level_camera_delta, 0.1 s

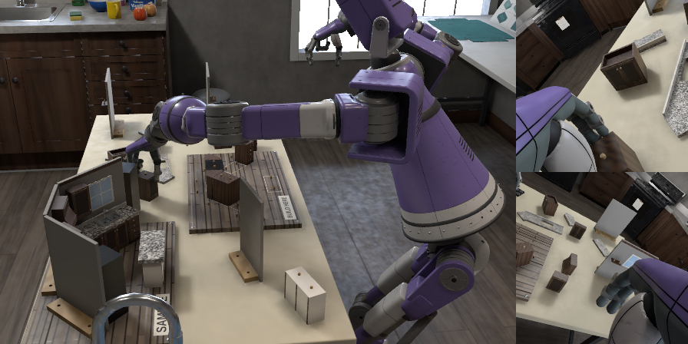R 214 544 1892, 0 100 0, -98 0 20, 63, tips 15 7 124, 23 86 125, 6 85 125, -10 40 66. L -306 760 1513, 0 100 0, 87 0 -49, 56, tips 15 -12 124, 24 -82 125, 6 -82 125, -10 -40 66. Base. Camera 831, 0 44 90, 100 -1 0

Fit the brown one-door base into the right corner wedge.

R500500500500500500501t500500500i500500500m500500500r500500500 L500510501500500500492t500496500i500505500m500505500r500500500 B500500500
